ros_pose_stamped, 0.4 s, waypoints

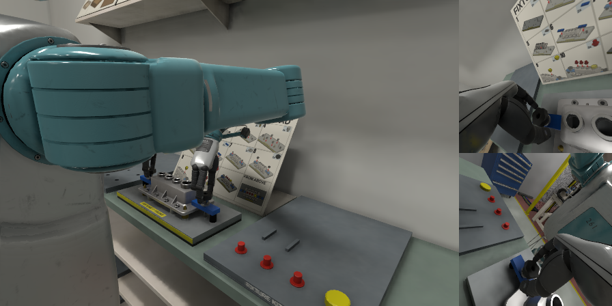R 426 -98 85, 0 0 -100, -98 -21 0, 29, tips 15 16 125, 16 76 125, 7 43 74. L 477 152 86, 0 0 -100, -85 -53 0, 29, tips 15 -16 124, 16 -77 126, 6 -44 74. Base. Camera -76 -456 355, 84 49 -25, 51 -86 4
right_pose: {position: {x: 0.4258, y: -0.0982, z: 0.0854}, orientation: {x: 0.778, y: -0.628, z: 0.001, w: 0.000}}
right_gripper: {position: 0.0288}
right_thumb: {thumb_x: 0.0154, thumb_y: 0.0160, thumb_z: 0.1245}
right_index: {index_x: 0.0156, index_y: 0.0765, index_z: 0.1253}
right_middle: {middle_x: 0.0066, middle_y: 0.0432, middle_z: 0.0739}
left_pose: {position: {x: 0.4770, y: 0.1515, z: 0.0865}, orientation: {x: -0.874, y: 0.485, z: -0.001, w: 0.002}}
left_gripper: {position: 0.0288}
left_thumb: {thumb_x: 0.0152, thumb_y: -0.0164, thumb_z: 0.1243}
left_index: {index_x: 0.0156, index_y: -0.0768, index_z: 0.1257}
left_middle: {middle_x: 0.0061, middle_y: -0.0436, middle_z: 0.0738}
base: {forward: 0.0000, left: 0.0000, turn_left: 0.000}

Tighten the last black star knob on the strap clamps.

right_pose: {position: {x: 0.4261, y: -0.0985, z: 0.0847}, orientation: {x: 0.778, y: -0.628, z: 0.002, w: 0.000}}
right_gripper: {position: 0.0165}
right_thumb: {thumb_x: 0.0154, thumb_y: 0.0248, thumb_z: 0.1246}
right_index: {index_x: 0.0157, index_y: 0.0686, index_z: 0.1253}
right_middle: {middle_x: 0.0066, middle_y: 0.0432, middle_z: 0.0740}
left_pose: {position: {x: 0.4770, y: 0.1514, z: 0.0863}, orientation: {x: -0.873, y: 0.487, z: 0.001, w: 0.003}}
left_gripper: {position: 0.0166}
left_thumb: {thumb_x: 0.0153, thumb_y: -0.0242, thumb_z: 0.1243}
left_index: {index_x: 0.0157, index_y: -0.0667, index_z: 0.1257}
left_middle: {middle_x: 0.0061, middle_y: -0.0434, middle_z: 0.0730}
base: {forward: -0.0003, left: 0.0001, turn_left: 0.000}
